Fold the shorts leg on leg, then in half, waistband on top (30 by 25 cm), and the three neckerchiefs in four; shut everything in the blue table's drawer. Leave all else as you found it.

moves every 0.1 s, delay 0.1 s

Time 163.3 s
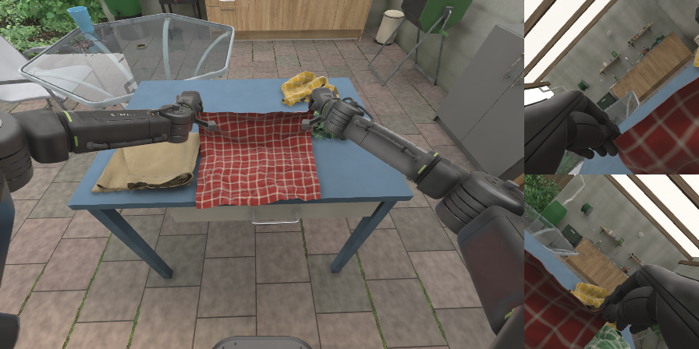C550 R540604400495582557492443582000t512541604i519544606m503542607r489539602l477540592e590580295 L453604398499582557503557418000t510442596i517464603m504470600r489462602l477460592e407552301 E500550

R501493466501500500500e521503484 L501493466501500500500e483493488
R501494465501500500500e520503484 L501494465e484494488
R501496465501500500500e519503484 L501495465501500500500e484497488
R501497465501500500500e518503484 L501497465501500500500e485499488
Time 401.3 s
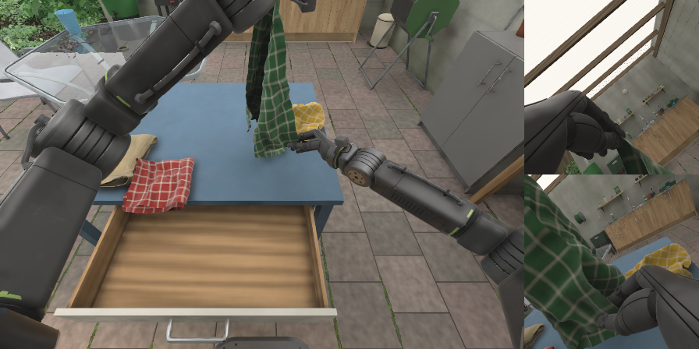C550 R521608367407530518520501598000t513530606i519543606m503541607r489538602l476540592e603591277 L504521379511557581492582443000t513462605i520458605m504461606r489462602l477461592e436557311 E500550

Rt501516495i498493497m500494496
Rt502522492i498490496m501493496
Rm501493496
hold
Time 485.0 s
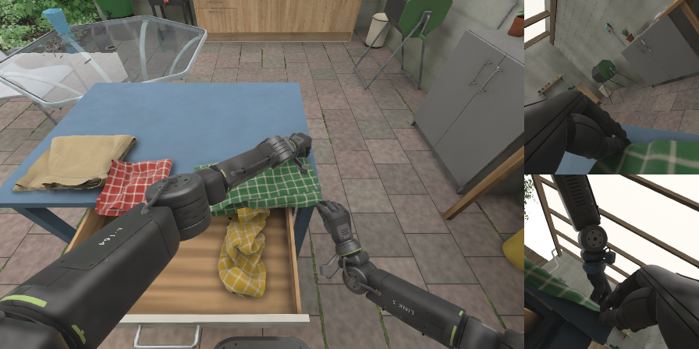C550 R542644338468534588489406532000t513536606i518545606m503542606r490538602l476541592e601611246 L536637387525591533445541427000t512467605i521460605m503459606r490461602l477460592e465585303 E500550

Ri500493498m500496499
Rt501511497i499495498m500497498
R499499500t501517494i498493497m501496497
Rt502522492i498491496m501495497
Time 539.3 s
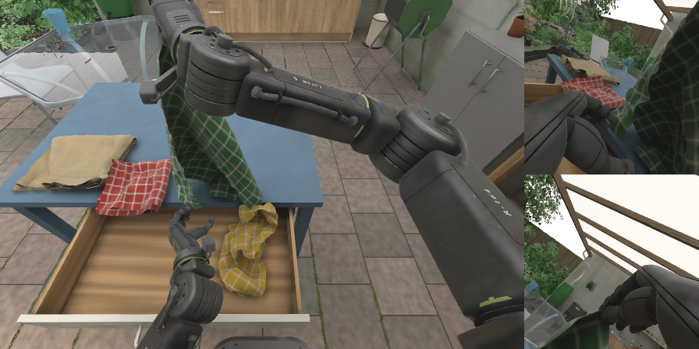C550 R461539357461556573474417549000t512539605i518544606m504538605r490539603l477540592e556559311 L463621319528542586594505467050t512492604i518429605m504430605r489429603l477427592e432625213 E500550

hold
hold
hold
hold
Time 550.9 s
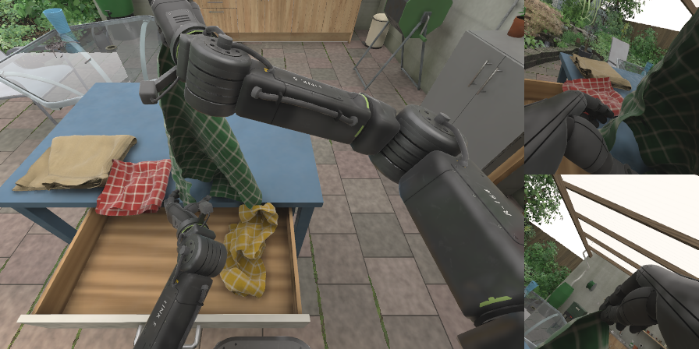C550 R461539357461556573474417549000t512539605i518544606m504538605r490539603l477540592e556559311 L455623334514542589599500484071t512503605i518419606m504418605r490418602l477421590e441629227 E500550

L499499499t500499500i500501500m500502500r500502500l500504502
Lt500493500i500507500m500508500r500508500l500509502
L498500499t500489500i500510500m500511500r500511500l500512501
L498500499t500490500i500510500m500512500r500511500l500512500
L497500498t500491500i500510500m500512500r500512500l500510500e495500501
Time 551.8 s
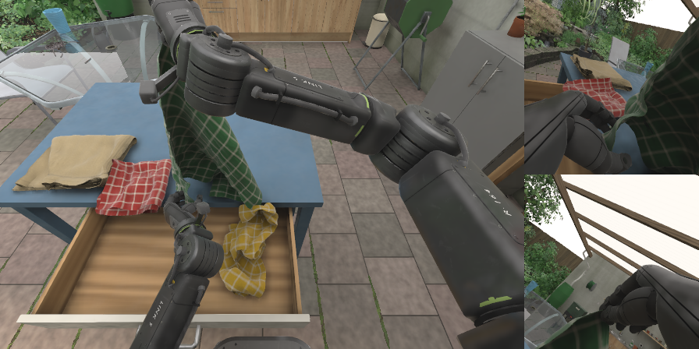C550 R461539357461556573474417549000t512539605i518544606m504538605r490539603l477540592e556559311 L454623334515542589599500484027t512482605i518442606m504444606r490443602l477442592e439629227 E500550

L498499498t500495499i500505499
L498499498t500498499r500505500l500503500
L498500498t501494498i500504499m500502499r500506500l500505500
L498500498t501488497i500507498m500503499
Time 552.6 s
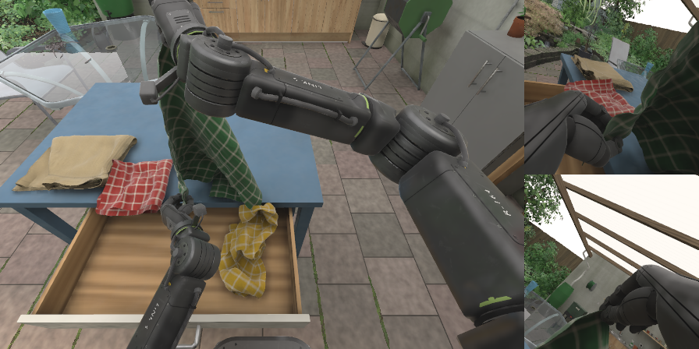C550 R461539357461556573474417549000t512539605i518544606m504538605r490539603l477540592e556559311 L452623333514542589599500484001t513465601i517453603m504450604r490452603l477450592e438628225 E500550

L498499497t500502501i500500501r500502500
L498499497t500503502m500500501r500503500l500503500
Lt500504502m500500501
Lr500502500l500502500
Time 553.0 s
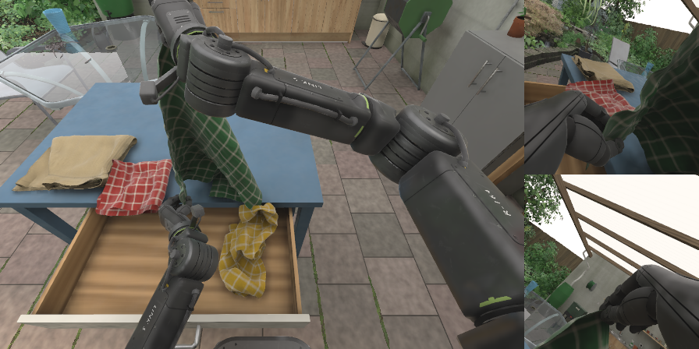C550 R461539357461556573474417549000t512539605i518544606m504538605r490539603l477540592e556559311 L451623332514542589599500484004t513468603i517453604m504451605r490455603l477453592e437628225 E500550

Lm500501500r500502500l500502500
L500500499t500501500
hold
Lt500501500
Lt500501500
hold
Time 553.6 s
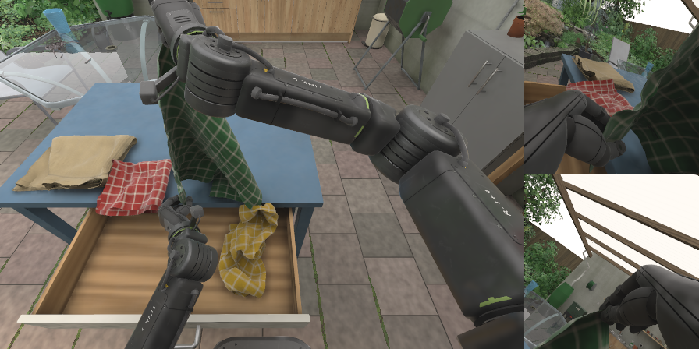C550 R461539357461556573474417549000t512539605i518544606m504538605r490539603l477540592e556559311 L451623332514542589599500484006t513470604i517453604m504452605r490457603l477455592e437628225 E500550

L501499497t500502501i501499501l500499500
L501499495t500503501i501496501m500497501r500495500l499495500
L500499492t500504501i500494501m500495501r500493500l499492500
L500499489t500504500i500494500m500494500r500489500l500491500
L500499487
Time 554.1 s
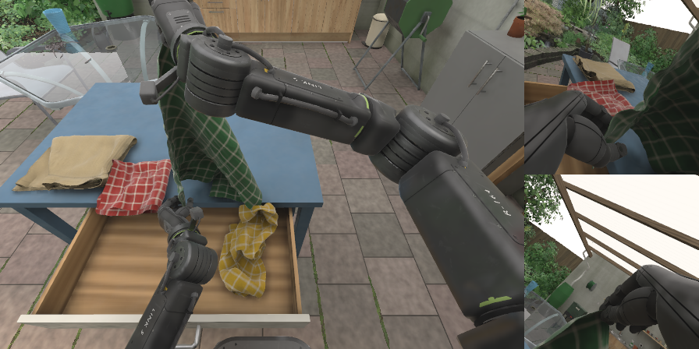C550 R461539357461556573474417549000t512539605i518544606m504538605r490539603l477540592e556559311 L451623330515542589599500484015t513474605i518447605m504447605r490450603l476448592e437628223 E500550

L501499487l500496500
L501499487
L501500489
L500500491
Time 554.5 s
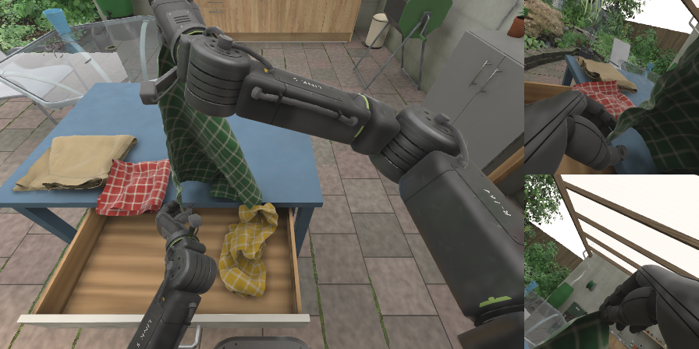C550 R461539357461556573474417549000t512539605i518544606m504538605r490539603l477540592e556559311 L451623326515542589599500484018t513476604i518446605m504445605r490445603l476444592e437627219 E500550

hold
hold
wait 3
Lt500495500i500505500m500505500r500506500l500506500
hold
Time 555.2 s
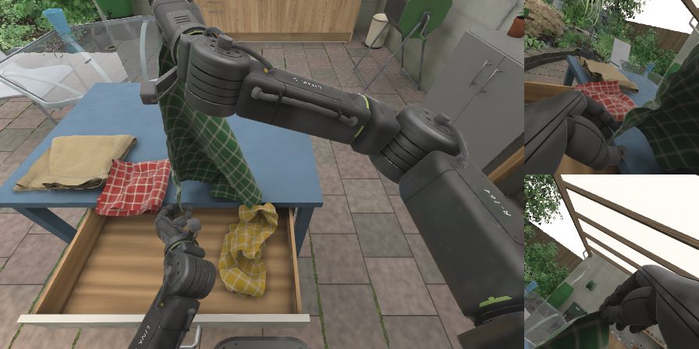C550 R461539357461556573474417549000t512539605i518544606m504538605r490539603l477540592e556559311 L451623325514542589599500484018t513476604i518446605m504445605r490445603l476444592e436627217 E500550

Lt500495500i500505500m500505500r500506499l501507500
Lt500496500i500505500m500505500r500506499l501506500
Lt499496500i500505500m500505500r500506500l500506500
Lt499496500i500506500m500505500l500506499
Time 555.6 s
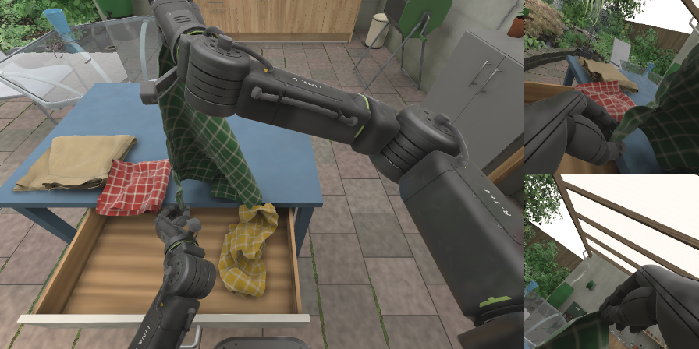C550 R461539357461556573474417549000t512539605i518544606m504538605r490539603l477540592e556559311 L451623325514542589599500484005t513470605i518452606m504452605r490453602l477453592e436627217 E500550

Lt500495500i500506500m500505500r500505500l500506499
Lt500495500i500506499m500505500r500505500
Lt500494500i500506498m500505500r500505500l500503500
Lt500493499m500505499
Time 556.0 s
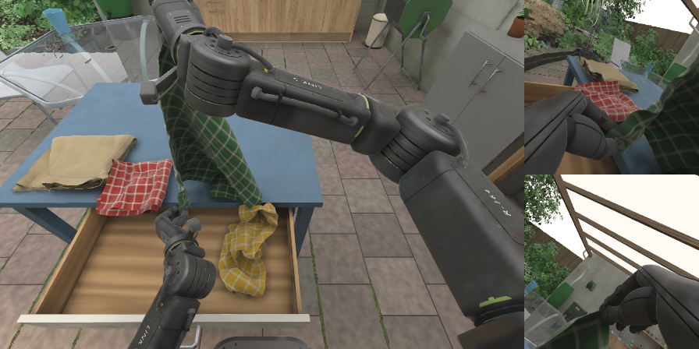C550 R461539357461556573474417549000t512539605i518544606m504538605r490539603l477540592e556559311 L451623325514542589599500484000t512467605i518457606m504457606r489459603l477459591e436627218 E500550

Lt501492498m500502499
Lt502487495i498507497m500504497
Lt502482493i498510496m500505497
Lt502481492i498511495
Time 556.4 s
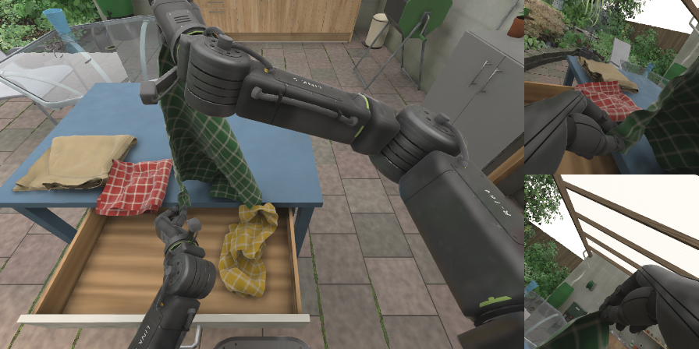C550 R461539357461556573474417549000t512539605i518544606m504538605r490539603l477540592e556559311 L451623325514542589599500484000t512465605i518458605m503458606r490462602l477460592e436627218 E500550

hold
hold
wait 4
R506500498 L499499500501501502500
R511501497 L497498501501502504500e489499503
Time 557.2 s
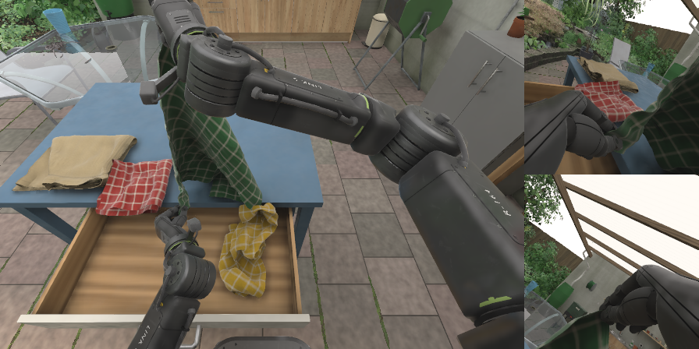C550 R461539357461556573474417549000t512539605i518544606m504538605r490539603l477540592e556559311 L451623325515542589599501484000t511464605i516457605m502459606r490462602l477460592e436627218 E500550

R516502497501501500500 L495497502502504507500
R519502497 L495496503502505508500
R521502497 L494495504502506509500
R524502497501501501500 L494494504502506510500
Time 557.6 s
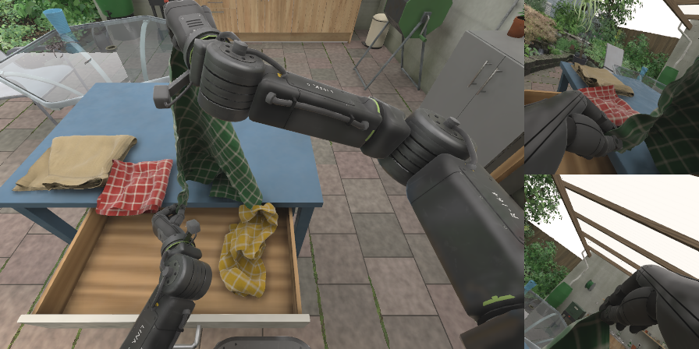C550 R467540357462555574474417549000t512539605i518544606m504538605r490539603l477540592e561561311 L449622327516542590597509479000t511464605i516457605m502459606r490462602l477460592e431626218 E500550

R526503496501502501500 L494493505502506511500
R528503496e525504495 L494491505502507512500
R530503496501502500500 L495490506503507512500
R531503496 L495489506503508513500
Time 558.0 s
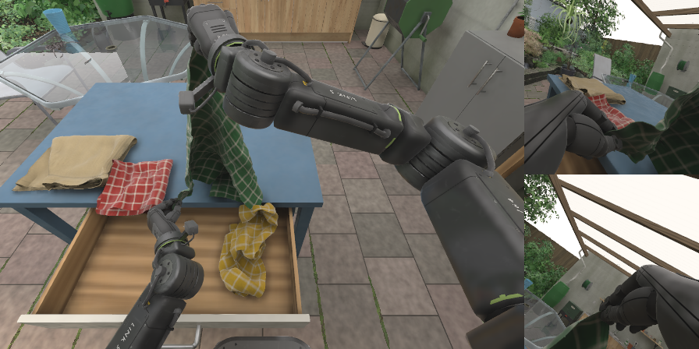C550 R475541356462554575476416548000t512539605i518544606m504538605r490539603l477540592e569563309 L447620329517542589593522472000t510464605i516457605m502458606r490462602l477460592e424625220 E500550

R533503495501502500500 L496488506503508513500
R534503495 L498487506503508514500
R536502495501502501500e532504488 L499485507503508514500
R537502496501502501500e535503486 L499483508503509515500
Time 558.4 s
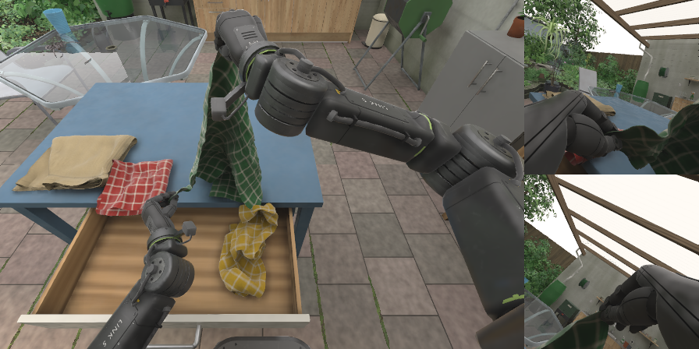C550 R487542354464553577477415548000t512539605i518544606m504538605r490539603l477540592e579565306 L446616331519541589586537465000t510464605i516458605m502458606r490462602l477460592e418623222 E500550

R539502496501502500500 L499480508503509515500
R540502495501502500500 L500477509504509516500e473489516
R540501495501502500500 L500475509504509516500
R540501495501502501500 L501472509504510516500
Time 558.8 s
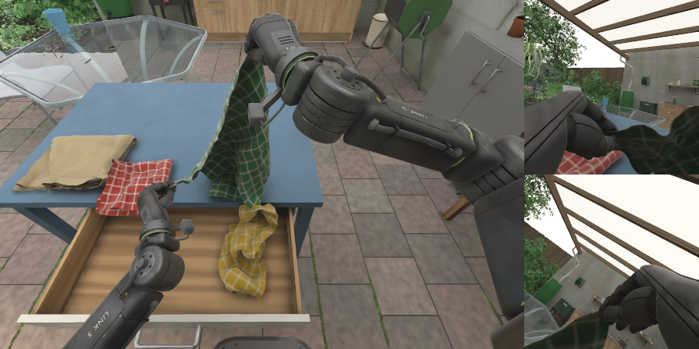C550 R500543353465552578478415547000t512539605i518544606m504538605r490539603l477540592e591566300 L446609334520542589573553458000t510464604i516458605m502458606r490462602l477460592e409619227 E500550

R538501495501502501500 L501471509503510516500i501511496
R538501495501503500500 L501469509503510516500
R536501495501503500500e531498476 L502468509504510516500
R535501495e529496475 L503466509504509516500
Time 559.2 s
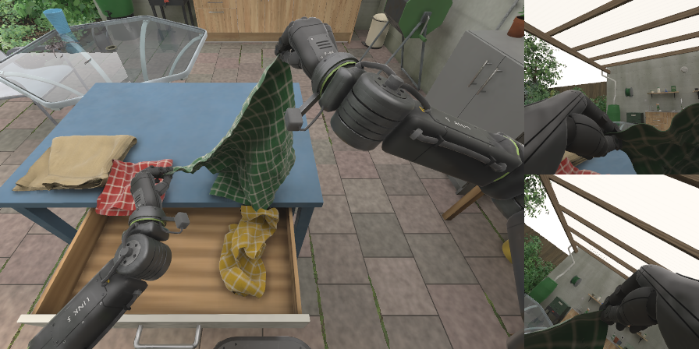C550 R512543352467551579480414547000t512539605i518544606m504538605r490539603l477540592e602566292 L446599338523542588557567453000t510464604i519459605m502458606r490462602l477460592e401614233 E500550

R533501495501502500500e529497474 L504464510504509516500t504483494m502506497
R532501495501502501500e526498474 L505462509503509515500
R531501495501502501500 L506461509503509515500
R530500495501502501500 L507460508503509515500
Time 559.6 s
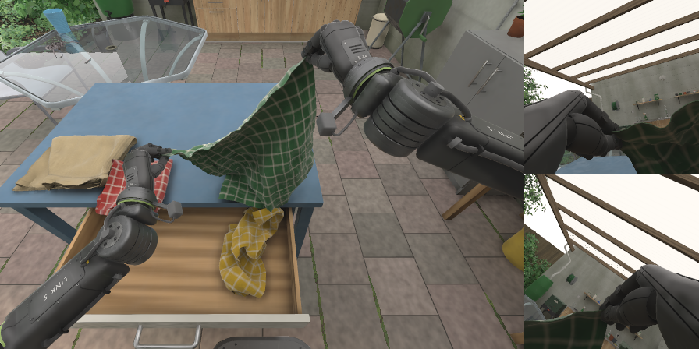C550 R523544351468550581482413546000t512539605i518544606m504538605r490539603l477540592e611565283 L448587341524543587539577450000t511463605i519459605m504457607r490462602l477460592e393607242 E500550

R529500495501502500500 L508459507504509515500m500507496e478468529
R528500495501502500500 L507459507504509515500e479466527
R526501495501502500500 L507460506503509514500
R524500495501502500500 L507461505503509513500
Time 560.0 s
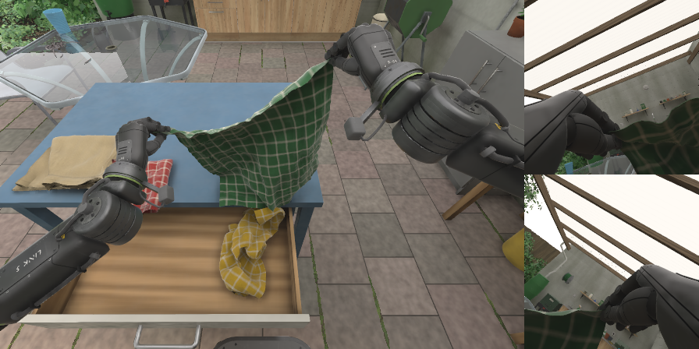C550 R532544349470549582483413546000t512539605i518544606m504538605r490539603l477540592e617564275 L450574344526544586520585450000t510463605i519459605m503457607r490462602l477460592e386596251 E500550

R523500495501502500500 L508461504503508513500
R521500496 L508462504503507512500
R520500496501501501500 L508462504503507512500
R518500496501501501500 L508464503502507511500
